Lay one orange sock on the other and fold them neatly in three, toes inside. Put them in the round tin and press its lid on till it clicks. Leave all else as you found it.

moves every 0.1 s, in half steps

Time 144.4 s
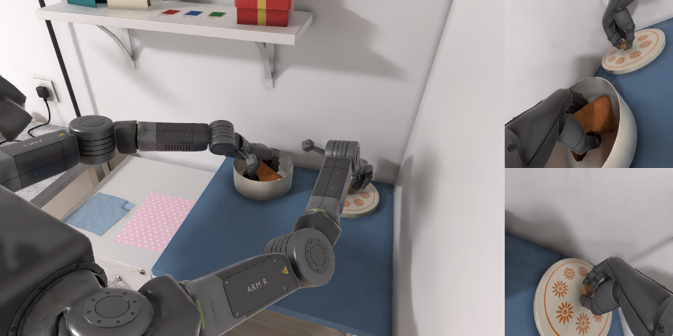C537 R567662444507599509559489580018t515529624i522562626m504563625r487556622l472558609e519624348 L509665458512599509420514441049t515485624i521422625m504421625r487421622l473419609e406611424

L500440500495500509500
L500434500493498509500
Rm500496498 L498454500493500509500
Rt502516495i499489496 L496498504
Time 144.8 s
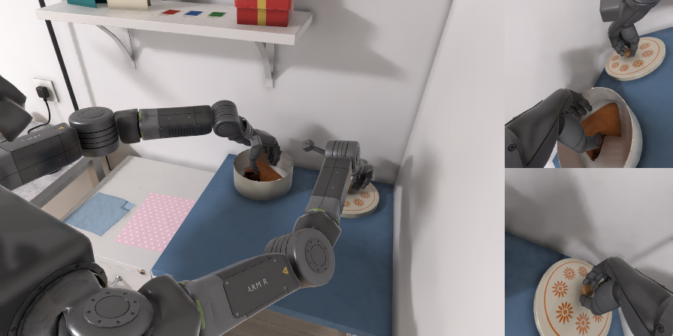C537 R567662444507599509559489580018t515529624i522562626m504563625r487556622l472558609e519624348 L509654459505600504420507441049t515485624i521422625m504421625r487421622l473419609e410605423

L497536508
R496498500 L497554506
Rt503517495 L496546502
L496524498
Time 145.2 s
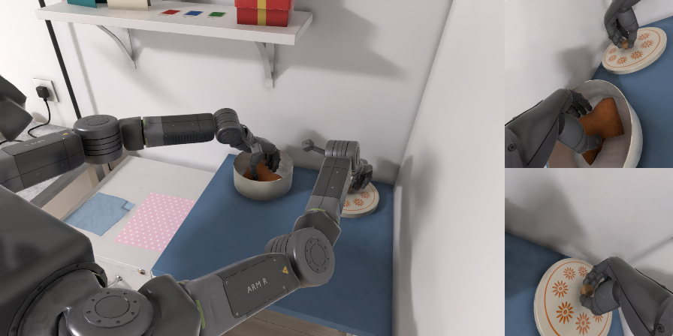C537 R567662444507599509559489580018t515530624i522562626m504563625r487556622l472558609e519624348 L509663460505600503419506441049t515485624i521422625m504421625r487421622l473419609e411610421

Ri499488496 L498498498
L498464498e502478502
L498438498t500499500
L496420498
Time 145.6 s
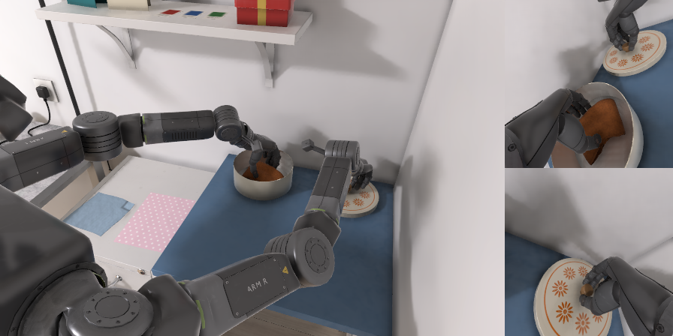C537 R567662444506599509559489580018t515530624i522562626m504563625r487556622l472558609e519624348 L509657460505600504419506441049t515485624i521422625m504421625r487421622l473419609e411606422

L489420493
L466426483
R496492496 L441442469
R495472494 L416466458498500502500e412476544
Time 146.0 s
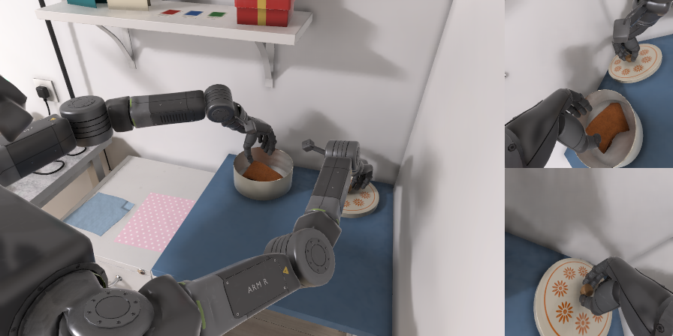C537 R567662444506599509559489580018t515529624i522562626m504563625r487556622l472558609e519624348 L503643457505600504419506441048t515484624i521422625m504421625r487421622l473419609e402600427

R495448492 L405482449e403482541
R495424488 L398490443496500504500e403488533
R491420489 L398492443e408494527
R483416494500498500500 L398490443e411492518
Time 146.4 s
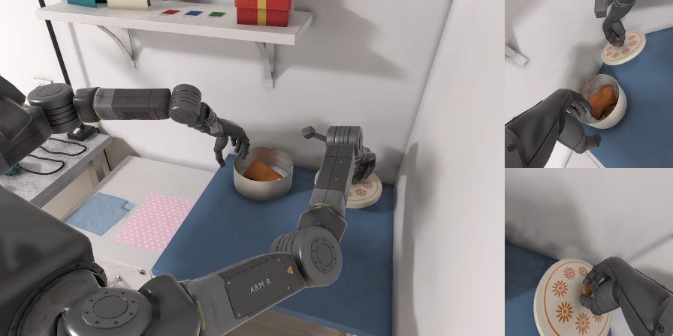C537 R566649443507599509559489580018t515529624i522562626m504563625r487556622l472558609e522621346 L484640446503600503419505441048t515484624i521422625m504421625r487421622l473419609e382596435

R466430499500494500500 L398494443496502504500e413494514
R435456514500488500500 L398490445e416494508
R408486525500482500500 L398494445496500504500e418496504
R397494532500480500500 L403490447496500502500e421494497
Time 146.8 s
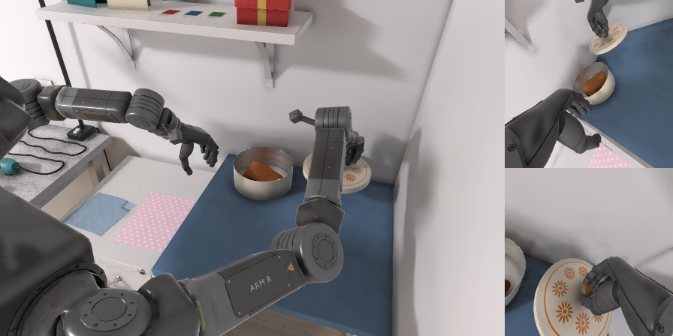C537 R554640445506599510553489584018t515529624i522562626m504563625r487556622l472558609e522620347 L463639435502600502419503441048t515484624i521422625m504421625r487421622l473419609e364595437

R402496529500482500500 L409492450e427496495
R420498524500484500500 L426494457498502502500
R443498515500488500500 L447496469
R471496507 L472496483498500502500
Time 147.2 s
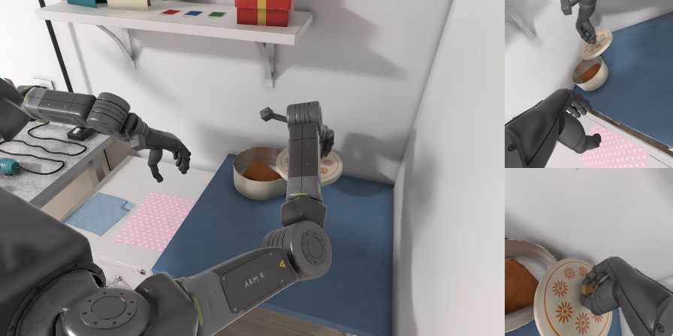C537 R538640451505599510543489590018t515529624i522562626m504563625r487556622l472558609e518622350 L447638427501600501419501442048t515484624i521422625m504421625r487421622l473419609e351594436

R492498501
R500498498500500502500
hold
R500496498
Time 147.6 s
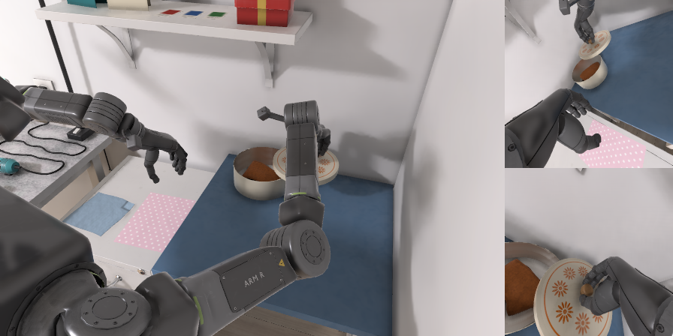C537 R537640451504599510542489590018t515529624i522562626m504563625r487556622l472558609e518622351 L446638426500600500419500441048t515484624i521422625m504421625r487421622l473419609e350594435

hold
hold
R502498498 L502498496
hold
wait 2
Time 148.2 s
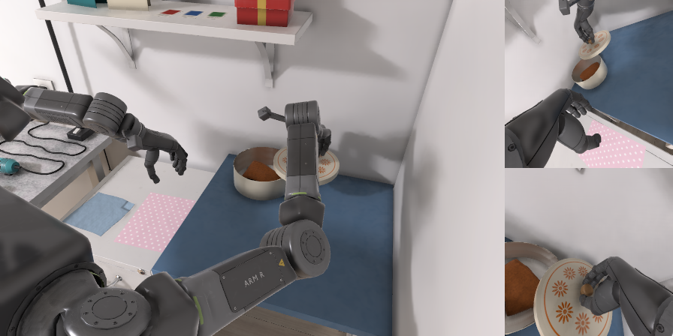C537 R537640451504599510542489590018t515529624i522562626m504563625r487556622l472558609e518622351 L447638426500600500419500441048t515484624i521422625m504421625r487421622l473419609e351594436

R472496505
R441498514t504517495
R416500522
R410500524
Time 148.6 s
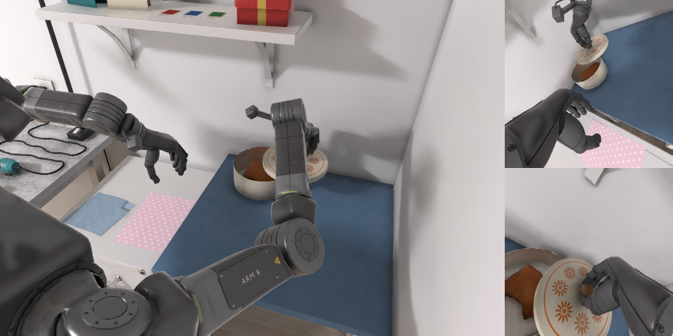C537 R527640454504599510542489590018t516529624i522562626m504563625r487556622l472558609e515623353 L447638426500600500419500441048t515484624i521422625m504421625r487421622l473419609e351594436

R412500524
R420502524
R435504518e472496523
R453508514
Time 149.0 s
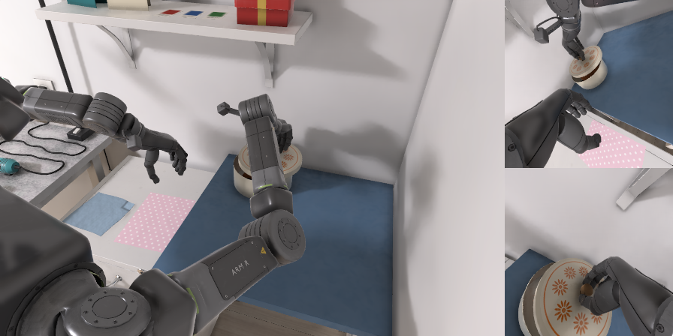C537 R511641459505599510542489590018t517529624i522562626m504563625r487556622l472558609e508624359 L446638426500600500419500441048t515484624i521422625m504421625r487421622l473419609e351594436

R476512506500500502500
R492518501 L500498498
R502516498
R502514498t501517495i498487496
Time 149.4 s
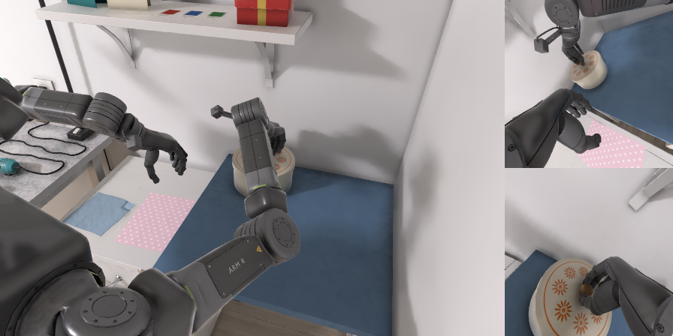C537 R508645460504599510542490590018t517529624i522562626m504563625r487556622l472558609e506625359 L446638426500600500419500441048t515484624i521422625m504421625r487421622l473419609e350594435

hold
hold
hold
R500498496
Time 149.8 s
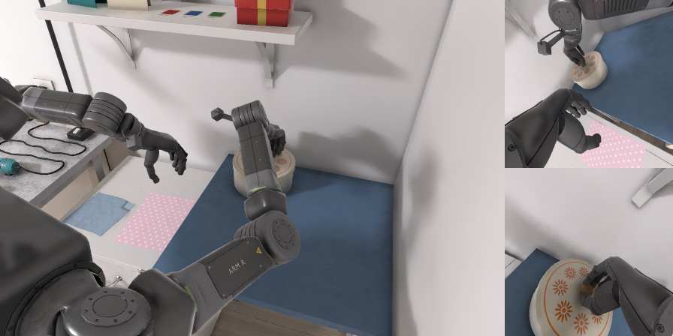C537 R508646460504599510542490590018t516529624i521562626m504563625r487556622l472558609e506626359 L446638426500600500419500441048t515484624i521422625m504421625r487421622l473419609e350594435

R500506496
R500514498
R500516498
R500516498
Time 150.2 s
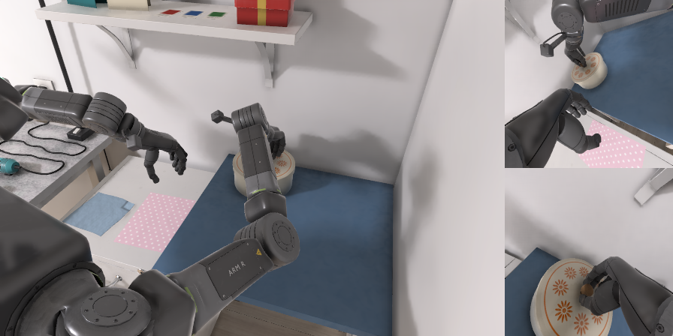C537 R508647460504599510542489590018t516529624i521562626m504563625r487556622l472558609e506627359 L446638426500600500419500441048t515484624i521422625m504421625r487421622l473419609e350594435

R500524498
R502532498
R502536498
R502536496t501517495i500489496
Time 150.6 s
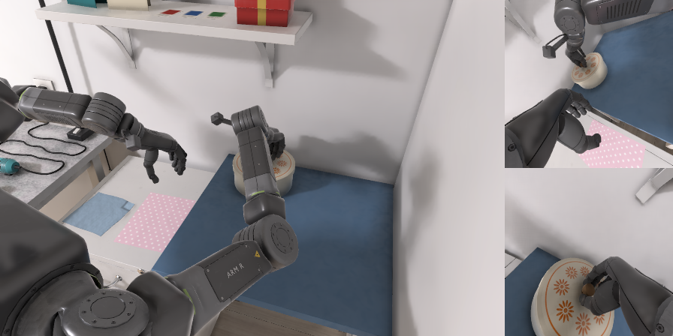C537 R507649460504599511542488590018t516530624i521562626m504563625r487556622l472558609e506628358 L446638426500600500419500441048t515484624i521422625m504421625r487421622l473419609e351594435

R502540496
R504542498
R504544498
R504544500
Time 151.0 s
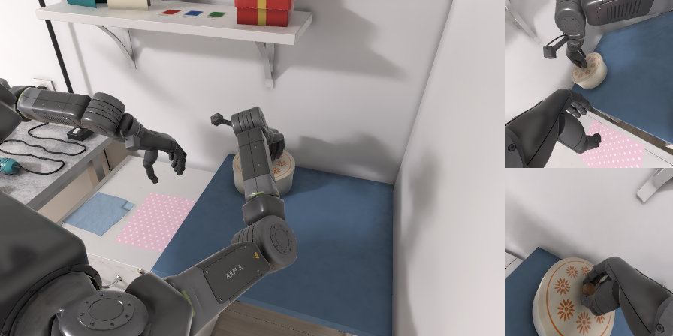C537 R507649460503599511542489590017t515532623i522562626m504565625r487556622l472558609e506628358 L446637425500600500419501441048t515484624i521422625m504421625r487421622l473419609e351594435

hold
R506544499
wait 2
R504506502t501507498i499494498m500497499
R506508501t500499500i500499500m500499500
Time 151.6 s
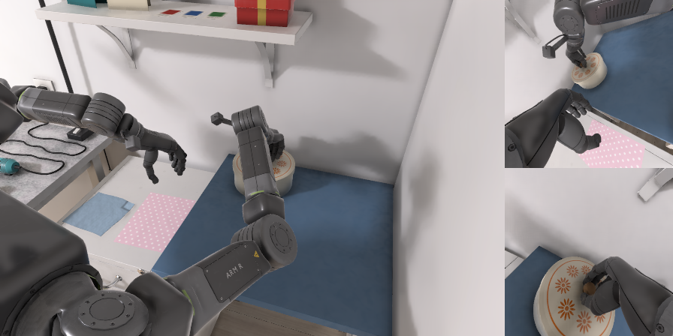C537 R507649460503600509542491590017t515532623i522562626m504565626r487556622l472558609e506628359 L446638426500600500419500441048t515484624i521422625m504421625r487421622l473419609e351594435

Ri500501500m500501500r500501500l500501500
Rt500499500i500502500m500502500r500502500l500502500
Rt500498500i500503500m500503500r500503500l500503500
R502504496t500497501i500503500m500503500r500504500l500504500
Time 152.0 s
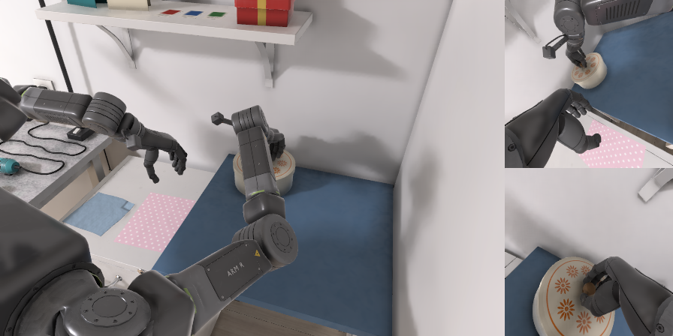C537 R507649460503599510542490590020t516531623i522565626m504568626r487559622l472561609e506628359 L446638426500600500419500441048t515484624i521422625m504421625r487421622l473419609e350594436

R502484496t499488501i500511499m500508499r500509500l500511500
R501460492t499479501i499515499m500512499r500520500l498519500
R504440478t499481501i499512500m500510500r500518500l499517500
R506438455t500492500i499506500r500512500l501511499
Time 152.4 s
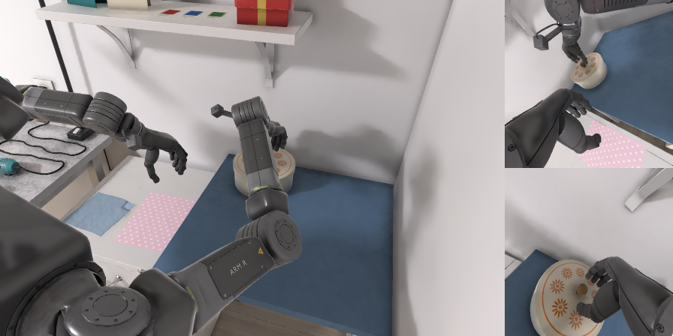C537 R508641458504599510542489590052t515512624i521579626m504579625r487577622l471579610e507626359 L446638426500600500419500441048t515484624i521422625m504421625r487421622l473419609e350594435

R511452429
R517468406t500503500
R518478396r500501500l500501500
R518478396e550516433
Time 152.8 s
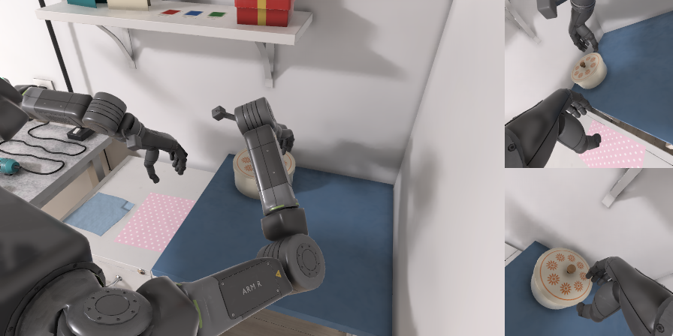C537 R511634439504599511542489590051t515514624i521580625m504580625r487579622l472582609e516629348 L447638426500600500419500441048t515484624i521422625m504421625r487421622l473419609e350594435

R516478396
R515480400498500500500
R512484418
R510488439
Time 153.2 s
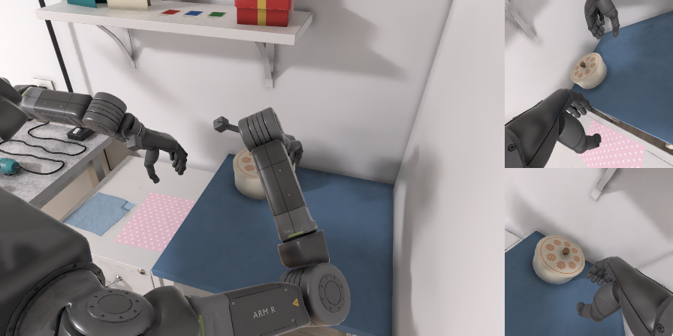C537 R514631421504599511542489590050t515515624i521580625m504580625r487580622l472582609e525631335 L447638426500600500419500441048t515484624i521422625m504421625r487421622l473419609e350594435

R505492465
hold
R498498498
hold
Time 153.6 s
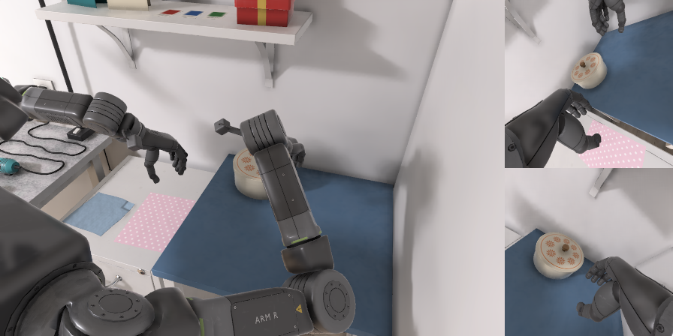C537 R515630418504599510542489590050t515515624i521580625m504580625r487580622l472582609e526632332 L447638426500600500419500441048t515484624i521422625m504421625r487421622l473419609e350594435

hold
hold
hold
hold
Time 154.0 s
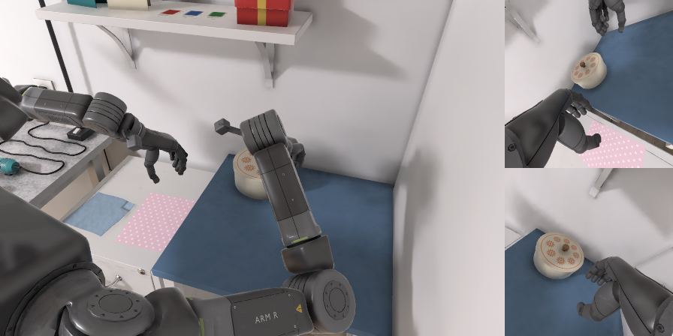C537 R515630418504599510542489590050t515515624i521580625m504580625r487580622l472582609e526631332 L447638426500600500419500441048t515484624i521422625m504421625r487421622l473419609e350594435

hold
hold
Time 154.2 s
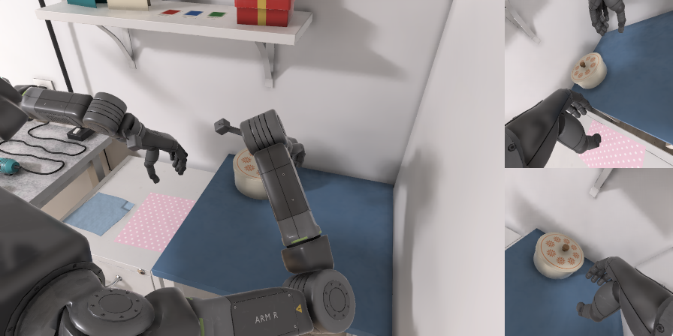C537 R515630418504599510542489590050t515515624i521580625m504580625r487580622l472582609e526631332 L447638426500600500419500441048t515484624i521422625m504421625r487421622l473419609e350594435

R500498498
done
